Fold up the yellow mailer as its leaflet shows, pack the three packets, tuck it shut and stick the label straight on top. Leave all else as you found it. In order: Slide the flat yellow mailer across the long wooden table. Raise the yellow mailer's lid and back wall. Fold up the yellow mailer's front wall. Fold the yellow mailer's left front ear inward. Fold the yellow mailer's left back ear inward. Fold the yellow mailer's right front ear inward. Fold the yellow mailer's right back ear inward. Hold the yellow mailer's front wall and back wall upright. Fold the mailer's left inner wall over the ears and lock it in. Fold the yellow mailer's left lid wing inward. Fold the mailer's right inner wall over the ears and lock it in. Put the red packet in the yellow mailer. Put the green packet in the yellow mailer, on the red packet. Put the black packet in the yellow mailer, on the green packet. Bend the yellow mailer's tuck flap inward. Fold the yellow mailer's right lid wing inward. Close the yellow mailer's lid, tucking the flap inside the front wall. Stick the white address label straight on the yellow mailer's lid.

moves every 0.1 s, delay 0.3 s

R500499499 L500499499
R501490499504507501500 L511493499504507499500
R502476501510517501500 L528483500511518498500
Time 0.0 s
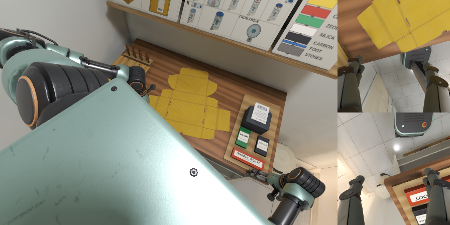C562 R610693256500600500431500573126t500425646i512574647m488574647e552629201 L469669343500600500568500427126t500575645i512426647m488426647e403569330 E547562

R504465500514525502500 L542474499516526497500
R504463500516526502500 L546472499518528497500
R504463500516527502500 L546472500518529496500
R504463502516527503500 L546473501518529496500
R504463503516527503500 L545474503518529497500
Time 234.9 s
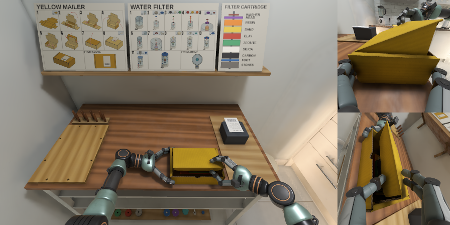C541 R548650332429535561513421560034t500475645i512524646m488527647e601623219 L504666344598519498498500400126t500583640i512418640m488418641e444628270 E500541

R498497498484492511500t500499500i500503500m500501500
R497498496486492511500t500501500i500502500m500499500
R496499495489492510500t500499500i500503500m500499500
R495500493493492508500t500496499i500506500m500500499
R495501492495493506500t500487499i500514500m500508499
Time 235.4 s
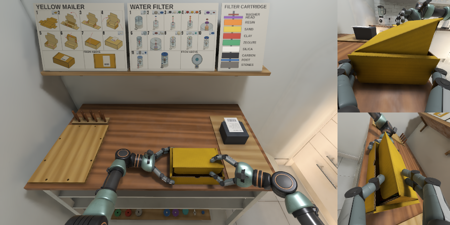C541 R547649331418535544516440578041t500471645i512525646m488533647e603623226 L504666344598519498498500400126t500583640i512418640m488418641e444628270 E500541

R496503492496493505500t500494500i500506500m500500499
R497507490496494505500t500490500i500511500m500506499
R498512488497496504500m500504500
R498517488498498502500t500495500
R498520490
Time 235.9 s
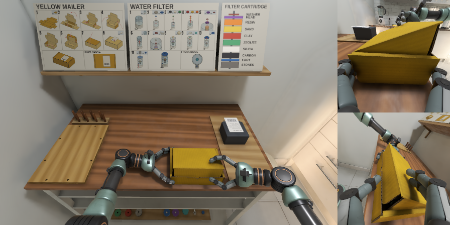C541 R546650328409528529513451587060t500462645i512536646m488543646e601624231 L504666343598519498498500400126t500583640i512418640m488418641e444628270 E500541

R499518494m500496500
R499513497m500494500
R499508499m500491500
Rm500490500
Rm500488501
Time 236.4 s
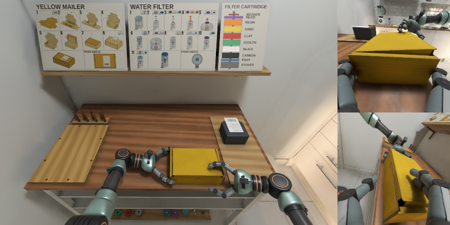C541 R545658323407525525511454588074t500456645i512543646m488551646e597626231 L504666343598519498498500400126t500583640i512418640m488418641e444628270 E500541

Rm500487501
Rm500486501
Rm500485500
Rm500485500
R501496498t500503500i500497500m500490500
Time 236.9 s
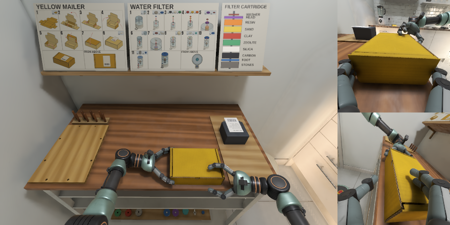C541 R545660323407525525511454588073t500456645i512543646m488550646e596627231 L504666343598519498498500400126t500583640i512418640m488418641e444628270 E500541

R506479500500499499500m500493500 Lt500474509i500520508m500517507
R513460504502499498500t500505500i500495500m500492500
R518456515509499495500t500505500i500495500m500495500
R522465527516499492500t500505500i500495500m500495500 L499499500500499500500
R523475538522499490500t500505500i500495500m500495500 L491499506500496500500
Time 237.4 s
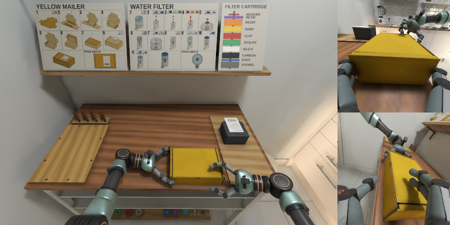C541 R547655324407526525510453588066t500459645i512541646m488542646e598626231 L504666343598519498498500400126t500583640i512418640m488418641e444628270 E500541

R525481541525498488500t500505500i500495500m500495500 L482499512500492500500
R529484538527498486500t500504500i500495500m500495500 L476499516500489500500
R535487531527498486500t500505500i500495500m500492500 L477499515500490500500
R543491522527498486500t500504500i500495500m500495500 L485499509500493500500t500476508i500520507m500517506
R550494515527498487500t500508500i500492500m500492500 Lt500483507i500515506m500512505
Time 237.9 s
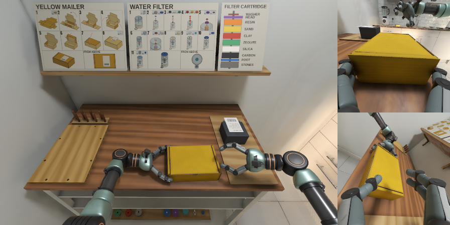C541 R557641338410531531500430571053t500465645i512534646m488535646e608619240 L501666346598519503503500400126t500583640i512418640m488418641e442628269 E500541

R553497510526499487500t500504500i500495500m500495500 Lt500494503i500505503m500504502
R550498508525499487500t500504500i500495500m500495500 Lt500501499i500499499m500499499
R532498505517499491500t500504500i500495500m500495500 Lt500502498i500498498m500498498
Rt500503500i500498500m500498500 Lt500502498i500498498m500497498
Rt500512497i500491498m500491498
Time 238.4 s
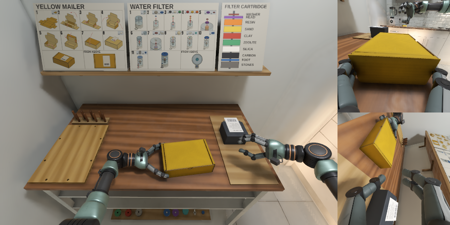C541 R583637350418535545476407528035t500474645i512525646m488526646e616611246 L495666351597519513513500401126t500584639i512417640m488417640e438629268 E500541

Rt500503499i500497499m500497499 Lt500507496i500493497m500494497
Rt500511497i500491498m500491498 Lt500507496i500494497m500494497
Rt500496502i500503501m500502501 L496498498500500501500t500505497m500495497
Rt500495502 L480493498500500505500
L465486497499500508500t500497502i500502501m500502501
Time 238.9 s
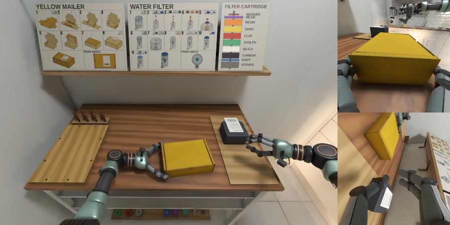C541 R589637351419534548471406518019t500482644i512518645m488519645e618608246 L495666351597519513513500401126t500590635i512411637m488412637e439629268 E500541

L469470497499500506500t500496503i500504503m500505503
L482456497501500503500t500498502m500503503
L492453498508503502500t500497502i500504503m500504503
L493459497515505503500t500497503i500505503m500504503
L492467498522508504500t500496503i500505503m500506504
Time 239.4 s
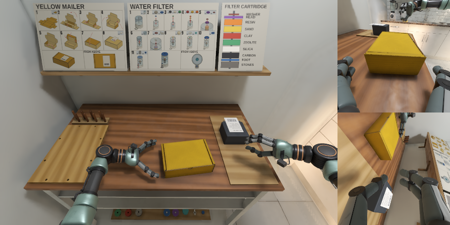C541 R589637351419534548471406518025t500478645i512521646m488520646e619608246 L484658350595528513513500401126t500590635i512411637m488412637e432630264 E500541

L491474497527510505500t500493505i500504503
L490479497530510506500i500503502m500505503
L490482496532510506500t500492505i500507504m500505503
L491484496531510506500t500496503i500504503m500505503
L491484497531511506500t500493504i500507505m500508504
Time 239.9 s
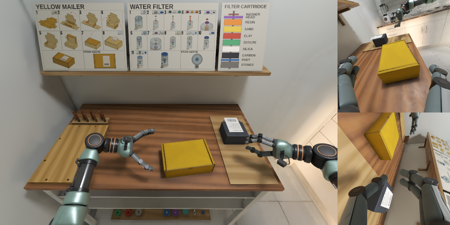C541 R589637351419534548471406518025t500478645i512521646m488520646e618608246 L481641349595530512503528404126t500586639i512417641m488417641e428630263 E500541

R500499499 L491484497531511506500t500495502i500509503m500505503
L491484497531510506500t500493502m500508502
L490484497531510507500t500492500
L490484497531510507500t500492500i500505500m500509500
L491484496531510506500t500497500i500505500m500504500
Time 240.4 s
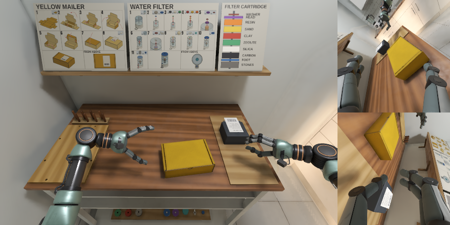C541 R589637351419534548471406518025t500478645i512521646m488520646e618608246 L476633348593535513480577440126t500575645i512427647m488426646e423629263 E500541

L492485496529510505500t500498500m500504500
L494490497519506504500t500498500i500503500m500502500
hold
Lt500498501i500503501m500502501
Lt500488502i500510501m500510501
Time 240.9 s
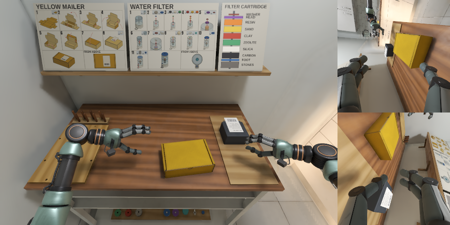C541 R589637351419534548471406518025t500478645i512521646m488520646e618608246 L472626347592537516465593487115t500567646i512435647m488435647e418628262 E500541

Lt500498500i500502500m500501500
Lt500490501i500507501m500507501 B501494504
Lt500505498i500495499m500495499 B503482510
B506468518
B509456525
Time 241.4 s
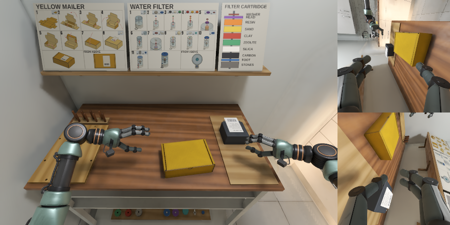C541 R589637351419534548471406518025t500478645i512521646m488520646e618608246 L472625347591538517463593493100t500559647i512442648m488442648e417628261 E500541

B512447530
B514439534
B514436537
B514435538
B515434538
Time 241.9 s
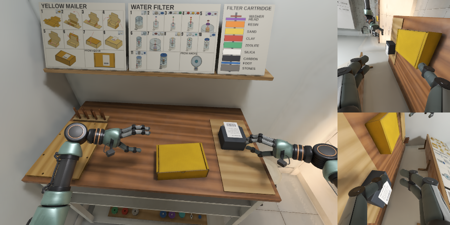C541 R590637352419534548470406518025t500478645i512521646m488520646e619608247 L472625347591538516463593493109t500563645i512438647m488438647e418628262 E500541

B514439535
L500499500 B512446532
B510454527
B507466520
B504479512
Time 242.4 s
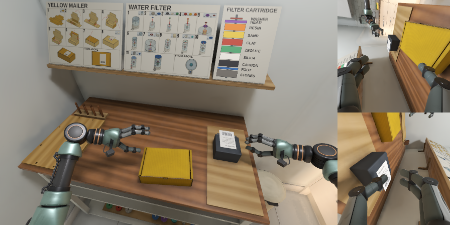C541 R589638351419534548471406518025t500478645i512521646m488520646e615608244 L471625347591538517463593493109t500564645i512437647m488437647e414628262 E500541

hold
hold
hold
hold
L502499500500501500500
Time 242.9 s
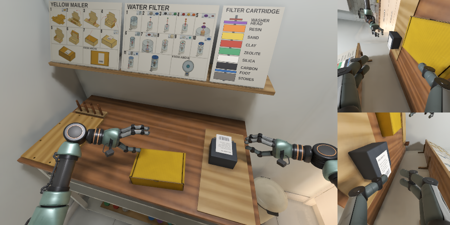C541 R588637351419534548471406518025t500478645i512521646m488520646e617608246 L471625347591538517463593493109t500564645i512437647m488437647e415628261 E500541

hold
hold
hold
L498499498
hold
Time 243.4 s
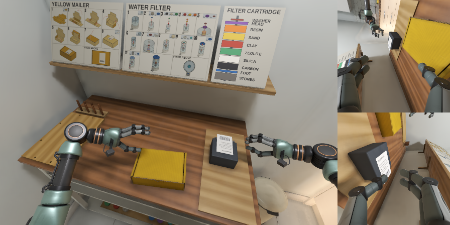C541 R589638351419534548471406518025t500478645i512521646m488520646e618608246 L472625347591538516463593493109t500564645i512437647m488437647e417628262 E500541

hold
R503502511 L506502490500501500500
R506507529 L516507474500503500500
R506512541 L522511464500505500500
R505514541500499500500 L522512464500505500500
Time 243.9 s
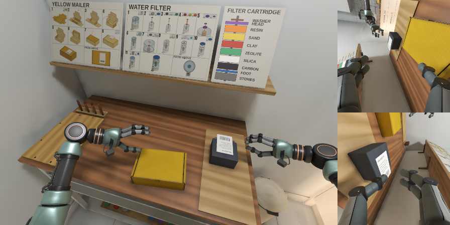C541 R589637352419534548471406518025t500478645i512521646m488520646e618608246 L472625347591538516463593494109t500564645i512437647m488437647e417628262 E500541

R502519534 L518509469500505499500
R495529522 L510505481
R490535510 L503501492
R491523503
R497507500
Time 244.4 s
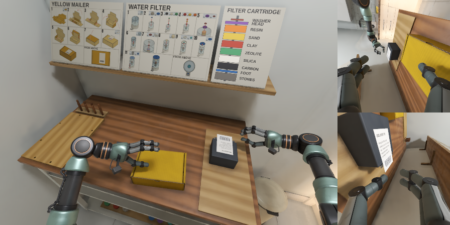C541 R592644369418533547471406517026t500478645i512521646m488520646e606609270 L481630332592537510463593496109t500564645i512437647m488437647e424633250 E500541

hold
hold
hold
hold
hold
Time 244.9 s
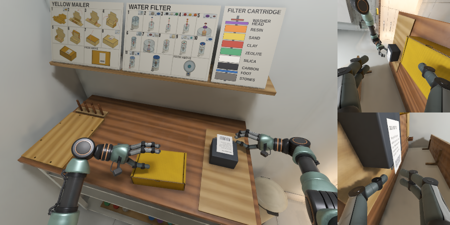C541 R589654372419534547471406517026t500478645i512521646m488520646e601608278 L482630330592537509463593496109t500564645i512437647m488437647e425633249 E500541

R500498499
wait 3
R492500500t500501500
R486500502t500504499i500498500m500498500
R484500503t500502500
R485498503t500503499
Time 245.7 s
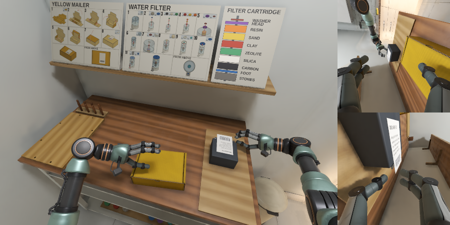C541 R590654372419534547471406517026t500478645i512521646m488520646e601608278 L482630330592537509463593496109t500564645i512437647m488437647e425633249 E500541

R486499502t500501500i500498500m500498500
R487499502t500503500
Rt500507498i500495499m500495499
R496498500t500501500i500499500m500499500
Rt500505499i500495499m500495499
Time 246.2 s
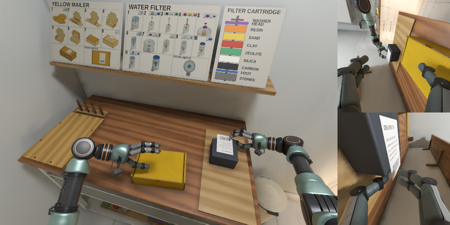C541 R583654374419534547471406517020t500481645i512519646m488518646e598611277 L482630330592537509463593496109t500564645i512437647m488437647e425633249 E500541

Rt500502502i500497501m500497501
Rt500502501i500497501m500497501
Rt500503501i500497501m500497501
Rt500504500i500495500m500495500
Rt500505500i500495500m500495500
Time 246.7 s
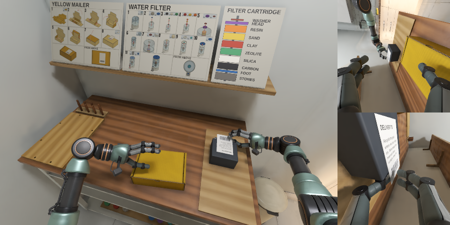C541 R581654374419534547471406517010t500487644i512514646m488514646e598611277 L482630330592537509463593496109t500564645i512437647m488437647e425633249 E500541

Rt500505500i500494500m500494500
Rt500499500i500495500m500495500
Rt500502499i500499499m500498499
Rt500506497i500497498m500496498
Rt500511495i500496497m500495497
